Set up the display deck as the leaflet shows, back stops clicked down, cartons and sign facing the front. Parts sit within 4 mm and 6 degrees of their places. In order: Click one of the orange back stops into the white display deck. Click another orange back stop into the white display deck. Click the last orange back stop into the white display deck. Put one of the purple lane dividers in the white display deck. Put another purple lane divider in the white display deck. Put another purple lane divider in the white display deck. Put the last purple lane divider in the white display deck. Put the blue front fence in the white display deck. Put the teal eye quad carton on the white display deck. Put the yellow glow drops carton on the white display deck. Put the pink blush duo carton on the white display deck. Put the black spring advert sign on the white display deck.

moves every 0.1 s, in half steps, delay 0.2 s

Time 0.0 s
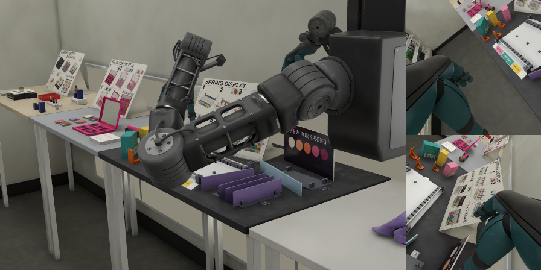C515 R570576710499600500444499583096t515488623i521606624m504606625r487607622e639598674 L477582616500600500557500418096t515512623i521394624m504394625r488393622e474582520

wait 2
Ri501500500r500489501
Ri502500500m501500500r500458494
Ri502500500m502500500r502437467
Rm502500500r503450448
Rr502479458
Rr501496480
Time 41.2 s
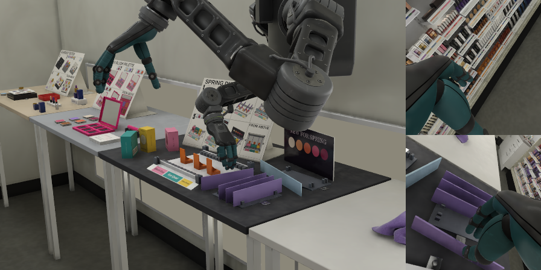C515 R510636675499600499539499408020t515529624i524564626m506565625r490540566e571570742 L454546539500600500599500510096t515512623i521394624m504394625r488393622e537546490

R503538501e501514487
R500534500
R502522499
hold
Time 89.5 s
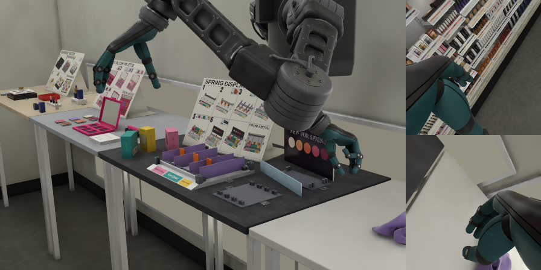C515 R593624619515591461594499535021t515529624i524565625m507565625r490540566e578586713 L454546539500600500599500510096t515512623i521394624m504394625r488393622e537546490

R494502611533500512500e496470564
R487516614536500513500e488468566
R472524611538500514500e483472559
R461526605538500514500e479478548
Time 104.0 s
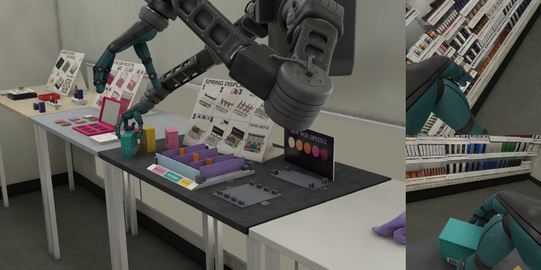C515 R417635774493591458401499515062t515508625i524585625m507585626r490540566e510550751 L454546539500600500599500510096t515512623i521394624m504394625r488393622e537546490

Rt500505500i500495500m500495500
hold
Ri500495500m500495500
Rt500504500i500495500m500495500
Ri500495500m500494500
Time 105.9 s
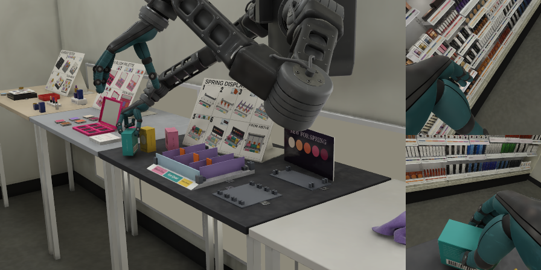C515 R417630774493591458401499515036t515520624i524571625m506571625r490540561e513547753 L454546539500600500599500510096t515512623i521394624m504394625r488393622e537546490

R569452421502476499500r500501497
R579466409500472500500
R584476405500470500500
R584480405502468499500m500491498r500501499
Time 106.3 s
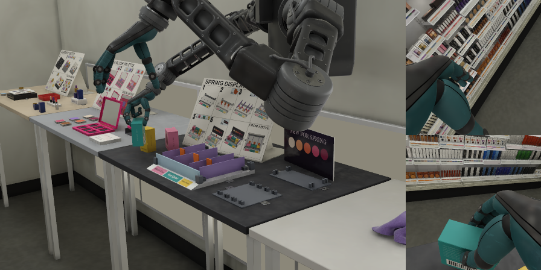C515 R429619761500592460400500500036t515520624i523571625m506571625r490542557e527531764 L454546539500600500600500510096t515512623i521394624m504394625r488393622e537546490

R584482405502468499500
R583482403503470501500
R586482404503470501500
R586482404502468499500e530460500
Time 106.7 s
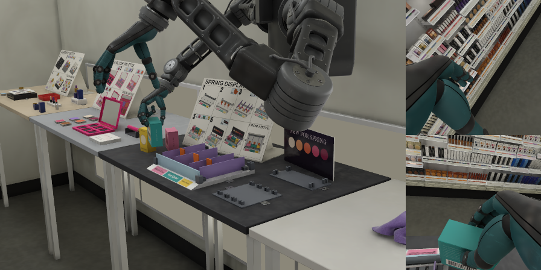C515 R447614740508593463402500478036t515520624i524571625m507571626r490543556e535515767 L454546539500600500599500510096t515512623i521394624m504394625r488393622e537546490

R582482405500468500500e530472500
R579484409501470502500e528476499
R577490414503472501500
R565500427500478500500
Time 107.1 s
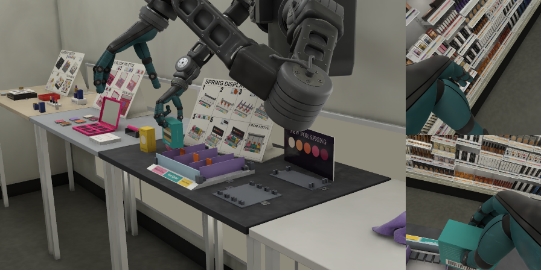C515 R465611720515593468410499457036t515520624i524571625m507571626r490543556e540506767 L454546539500600500599500510096t515512623i521394624m504394625r488393622e537546490

R544514449500484500500
R523520473500490500500
R510512487
hold
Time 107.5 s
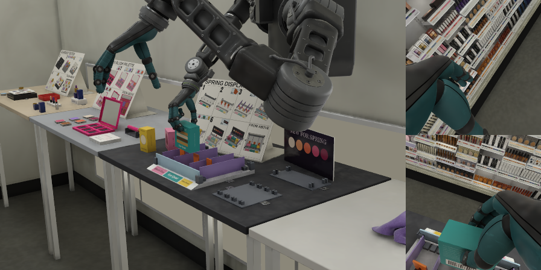C515 R477612707519594471417500445036t515520624i524571625m507571626r490543556e542503766 L454546539500600500599500510096t515512623i521394624m504394625r488393622e536546490

hold
hold
hold
R498500501
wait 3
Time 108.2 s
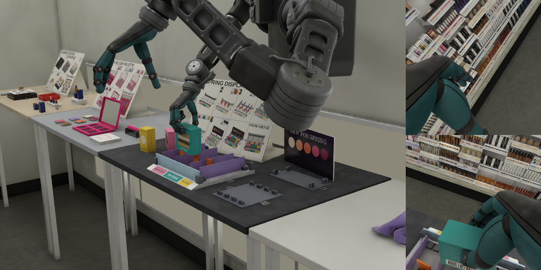C515 R478613706519594471417499444036t515520624i524571625m507571626r490543556e542504767 L454546539500600500599500510096t515512623i521394624m504394625r488393622e536546490

R503506501502504504500
R505512502503508507500
R507520501
R504524500
R500524500
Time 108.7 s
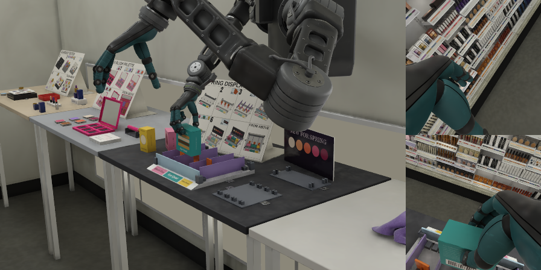C515 R478614706516595472416498446036t515520624i524571625m507571626r490543556e542505767 L454546539500600500599500510096t515512623i521394624m504394625r488393622e536546490

R500520500
R503512497
R503506497499500498500
R500510500494500496500
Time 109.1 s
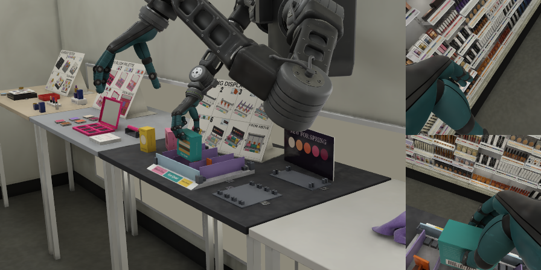C515 R478619706515595472415498447036t515520624i524571625m507571626r490543556e541508767 L454546539500600500599500510096t515512623i521394624m504394625r488393622e536546490

R496514506491500495500
R495516509491500493500
R496516510491500493500
R496512506t503519496
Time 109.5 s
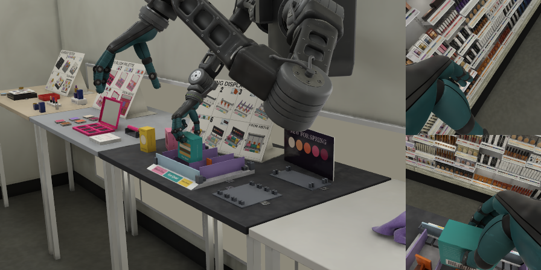C515 R478621706517593469415498447036t515520624i524571625m507571626r490543556e541511767 L454546539500600500599500510096t515512623i521394624m504394625r488393622e536546490

R499504503
hold
hold
hold
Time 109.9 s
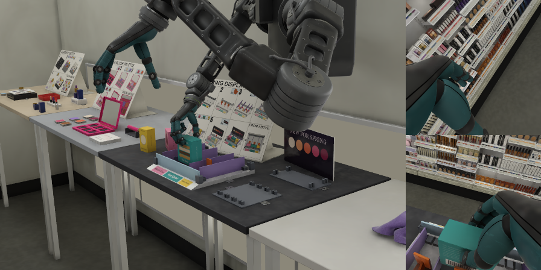C515 R478624707520591465415498447036t516519625i524571625m507571626r490543556e539514767 L454546539500600500599500510096t515512623i521394624m504394625r488393622e536546490

hold
R501512502498498501500
R502524504498496501500
R501528502t500519496m499491497
R500524500
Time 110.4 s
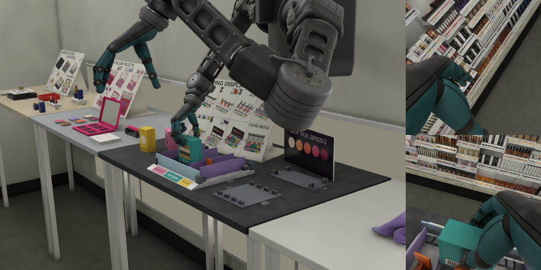C515 R478624708520591464416498446036t516519625i524571625m507571626r490543556e539514767 L454546539500600500599500510096t515512623i521394624m504394625r488393622e536546490

R500522500
R500518500
R500510500
hold
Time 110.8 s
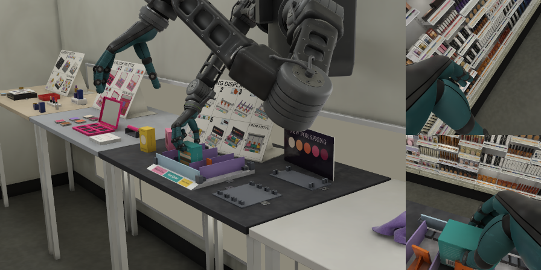C515 R478630708520591464416497445036t515519625i523571625m506571626r490543556e537518767 L454546539500600500599500510096t515512623i521394624m504394625r488393622e536546490

hold
R501502502t501514498i500493499m500493498
Rt500505499i500498499m500498499
Rt500499500i500501500m500501500
Rt500497500i499503500m500503500
Rt500495500i500505500m500505500
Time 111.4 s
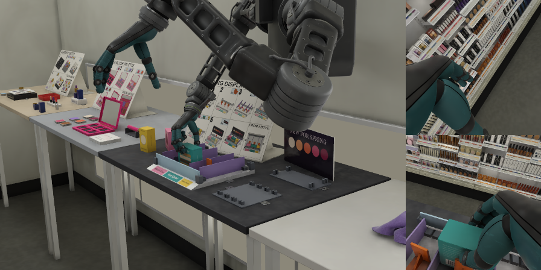C515 R478631708520591464416497445037t516519625i524571626m506572626r490543556e536519767 L454546539500600500599500510096t515512623i521394624m504394625r488393622e536546490

Rt499491500i500511500m500511500r500498504
Rt499495500i500508500m500508500r500497506
Rm500504500r500498507
hold
